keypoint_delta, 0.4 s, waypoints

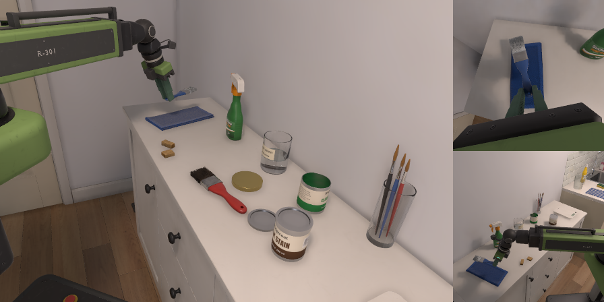R -195 403 1144, 23 93 29, 78 0 -62, 20. Camera 515, 3 48 88, 100 -6 0

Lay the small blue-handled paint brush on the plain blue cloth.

R500548500516500488485500513
